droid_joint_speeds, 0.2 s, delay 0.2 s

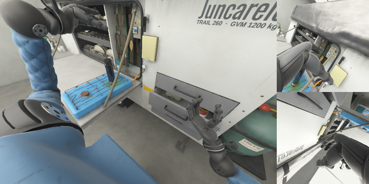R joints 46 35 -81 108 -113 -43 -8, 459 -16 1163, 31 20 93, 34 89 -30, 46, tips 17 15 124, 26 78 125, 6 78 124, -15 79 121. L joints 18 64 49 142 50 -93 99, 378 461 1406, 92 -27 -30, -35 -90 -27, 96, tips 17 13 122, 29 -106 124, 6 -107 125, -18 -107 121. Torso joints 428. Head 38 42. Camera 104 53 1439, 59 46 -66, 61 -79 0

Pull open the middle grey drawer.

[-0.25, -0.62, 0.01, -0.63, -0.03, -0.86, 0.96, 0.51, 0.000, 0.000, 0.000, 0.000, 0.000, 0.000, 0.000, 0.000, 0.000, 0.000, 0.000, 0.000, 0.00, 0.00, 0.00, 0.00, 0.00, 0.00, 0.00, 0.00, 0.000, 0.000, 0.000, 0.000, 0.000, 0.000, 0.000, 0.000, 0.000, 0.000, 0.000, 0.000, 0.000, 0.00, 0.00]
